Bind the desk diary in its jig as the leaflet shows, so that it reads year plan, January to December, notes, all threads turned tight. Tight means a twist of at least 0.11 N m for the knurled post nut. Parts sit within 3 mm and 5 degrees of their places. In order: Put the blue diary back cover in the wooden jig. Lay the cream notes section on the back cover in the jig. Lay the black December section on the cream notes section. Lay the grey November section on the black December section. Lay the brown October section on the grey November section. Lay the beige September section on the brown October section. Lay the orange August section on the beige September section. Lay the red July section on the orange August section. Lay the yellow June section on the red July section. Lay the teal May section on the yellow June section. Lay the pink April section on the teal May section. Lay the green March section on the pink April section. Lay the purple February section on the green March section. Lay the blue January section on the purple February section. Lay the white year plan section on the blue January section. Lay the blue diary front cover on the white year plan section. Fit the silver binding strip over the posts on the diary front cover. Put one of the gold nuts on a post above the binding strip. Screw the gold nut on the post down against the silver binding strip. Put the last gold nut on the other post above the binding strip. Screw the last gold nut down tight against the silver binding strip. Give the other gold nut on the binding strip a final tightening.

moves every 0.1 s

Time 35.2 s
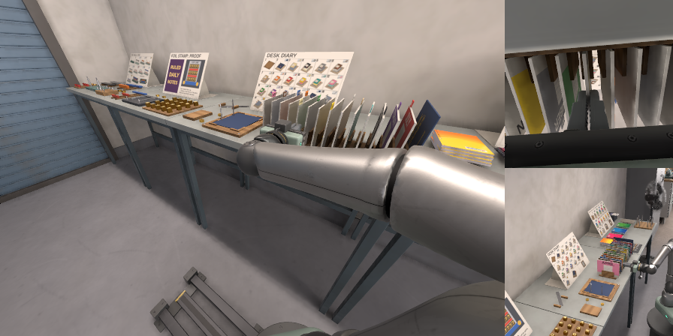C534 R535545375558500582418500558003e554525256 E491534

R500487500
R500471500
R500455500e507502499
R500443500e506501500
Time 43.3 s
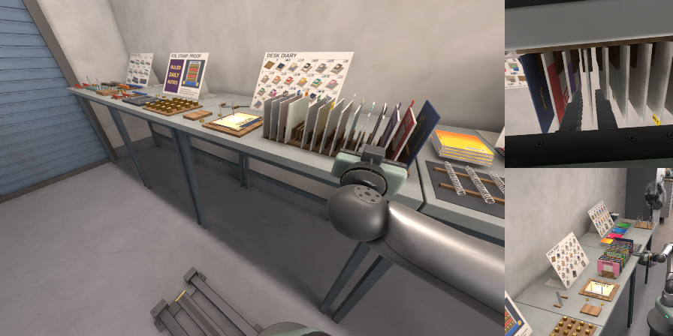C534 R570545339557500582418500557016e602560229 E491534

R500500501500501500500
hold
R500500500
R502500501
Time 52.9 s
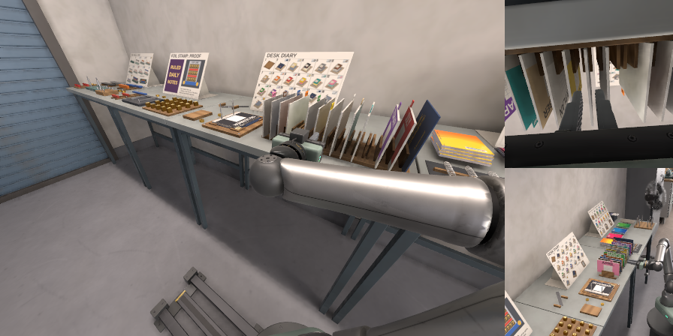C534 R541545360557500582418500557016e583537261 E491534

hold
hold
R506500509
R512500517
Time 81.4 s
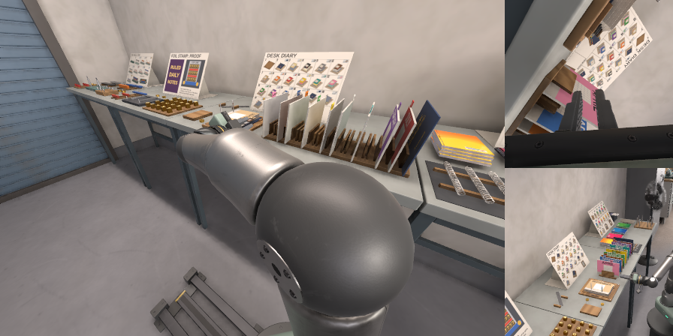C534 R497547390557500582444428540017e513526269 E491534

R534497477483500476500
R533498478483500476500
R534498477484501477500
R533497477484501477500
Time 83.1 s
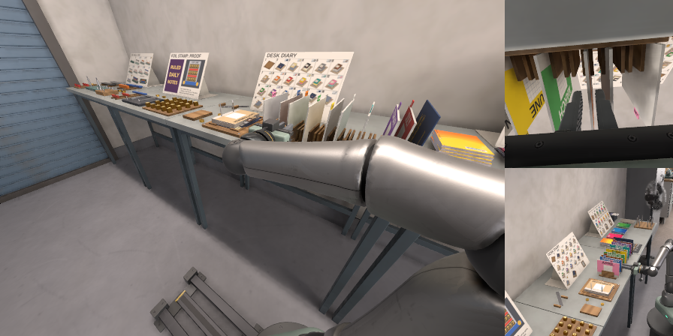C534 R528544377558500581419500558017e552525263 E491534

R504500507
R501500502
hold
R500500500500500500484
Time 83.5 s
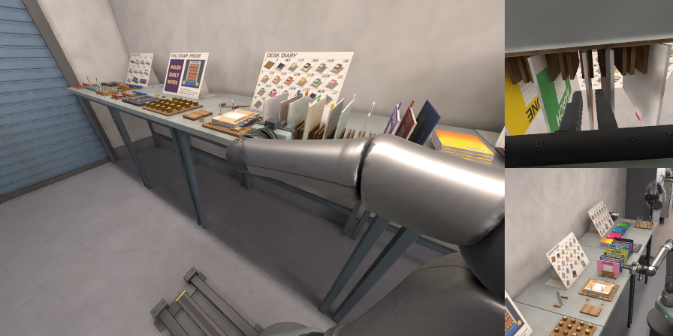C534 R529544379558500581419500558017e551525263 E491534

hold
hold
hold
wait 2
R500488500
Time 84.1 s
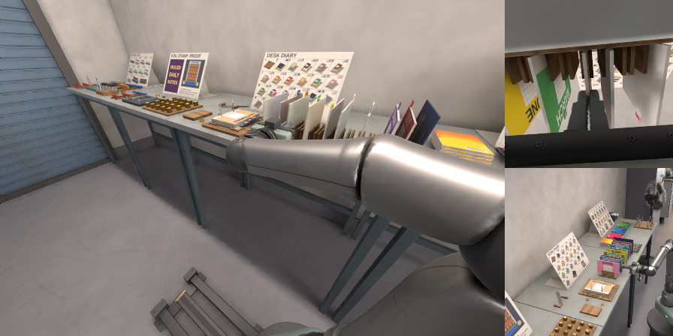C534 R529544379558500582418500558003e552525263 E491534

R500473500
R500457500e511502500
R500446500500500500500e509502501
R501441500e502501500
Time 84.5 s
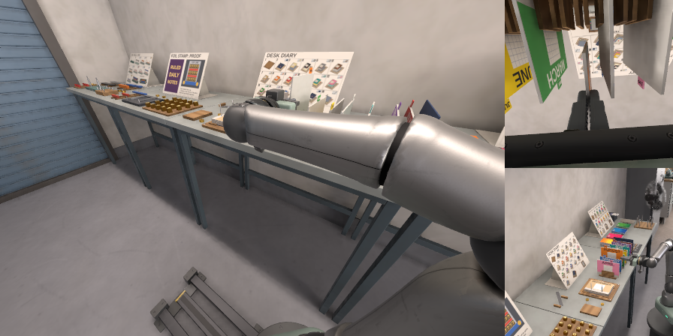C534 R529527379558501582418500558003e555526263 E491534

R499440500501500500500e495499501
R497443502504500503500
R493450505506500507500
R483469511509500511500
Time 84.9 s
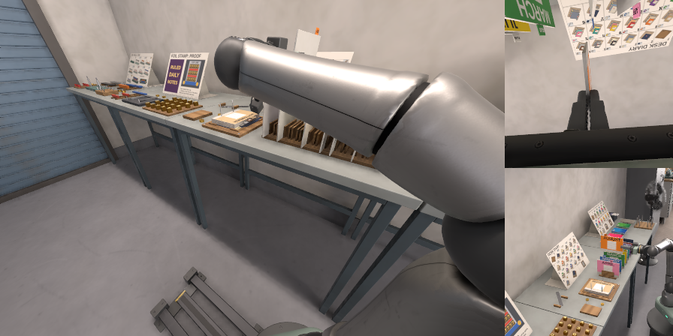C534 R527501381558501581419490558003e549524264 E491534

R473490518511500514500
R467507522513500517500
R466517523515500520500
R466521523516500522500
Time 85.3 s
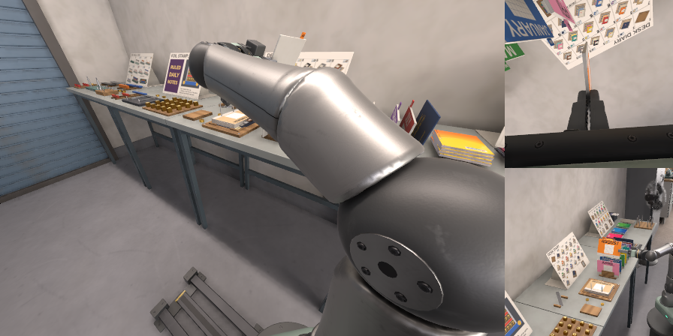C534 R512504390558500581427456552003e528523267 E491534

R467521522516499523500
R469520522517499523500
R469520522517500523500
R468520522516500523500e457514514
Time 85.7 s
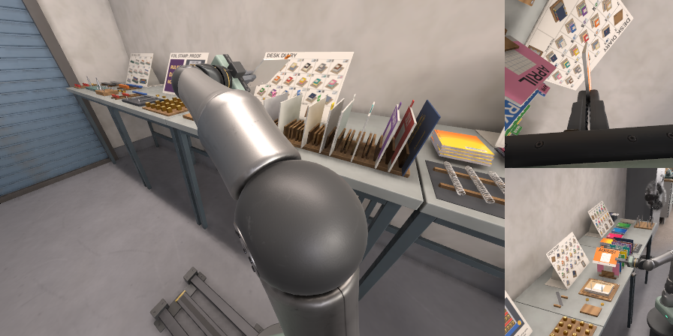C534 R498513400558500582449422537003e508527272 E491534

R468520521516500523500e459516515
R467520522516500523500
R467521523516500522500
R465523524516499521500
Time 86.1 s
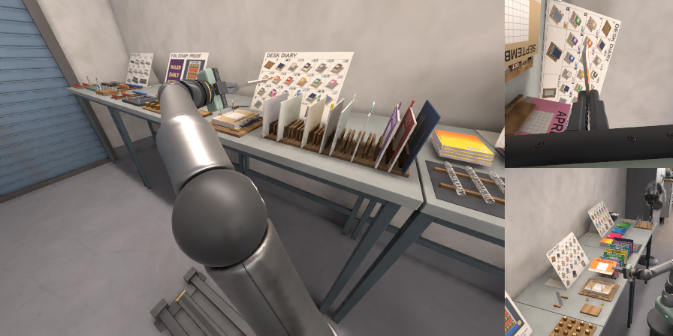C534 R484523410558501581480403515003e491535281 E491534

R464525524515499519500
R470526521511500515500
R477526516507500510500
R488521508504500505500
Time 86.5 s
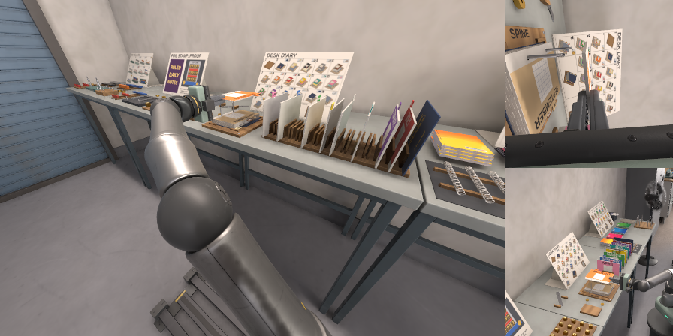C534 R472534419558500582500400500003e480545290 E491534

R496516502
R500509500
hold
R500501500
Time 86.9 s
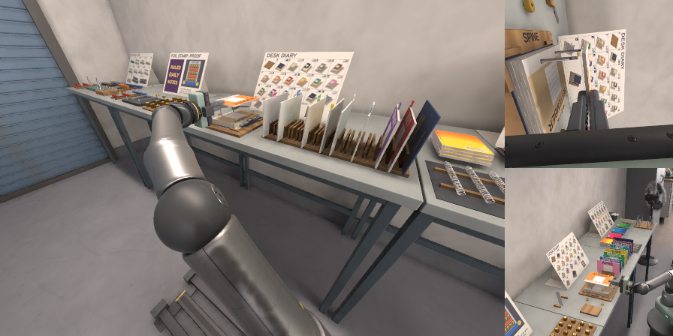C534 R472538419558500582500400500003e479546290 E491534

hold
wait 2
R501501500
R501502500500499500500
R500504500e497500496
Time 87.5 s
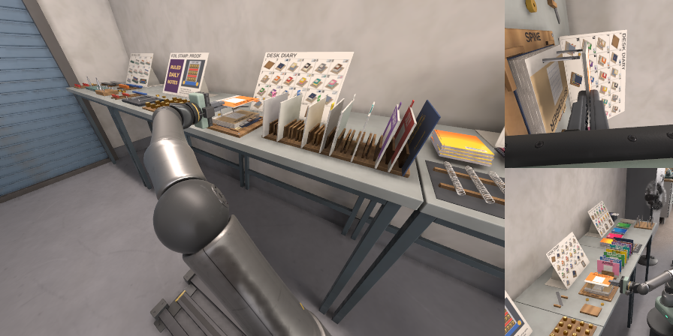C534 R472538419557500582500400500003e479546290 E491534

R500506500e496502497
R499508500
R501506500
R500504500
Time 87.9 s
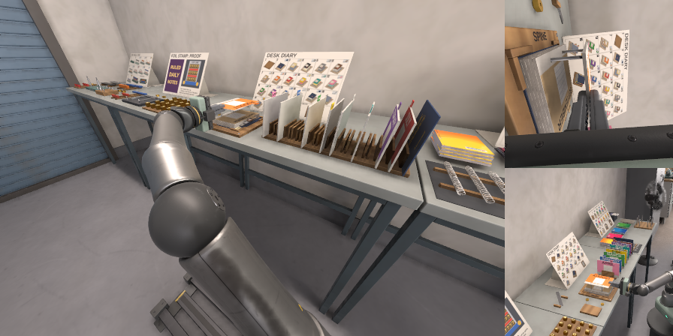C534 R472541419557500582500400500003e478546289 E491534

hold
hold
hold
R500508500
R500515500
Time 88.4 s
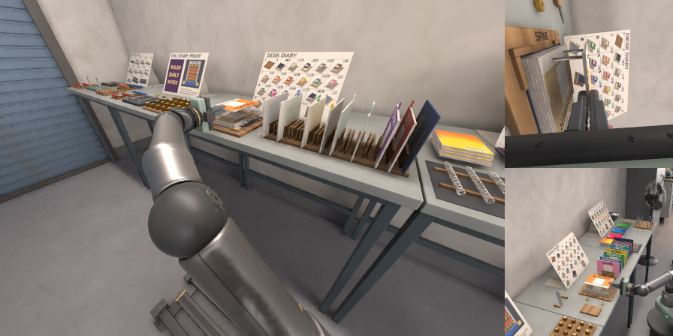C534 R472543419557500582500400500003e477546289 E491534

R500516500
R500513499500500500510
R500508499500500500509
hold
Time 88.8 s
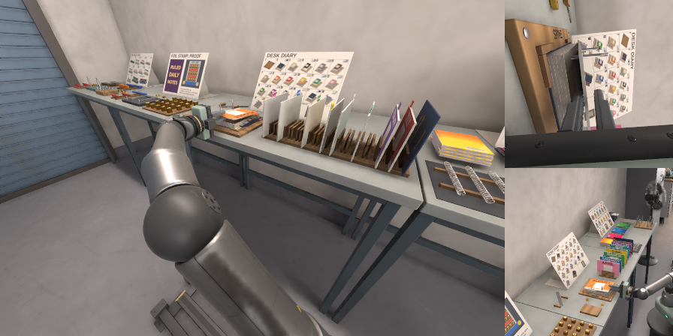C534 R472548419557500582500400500014e476547288 E491534

hold
R500500498
R500500489
R500499479
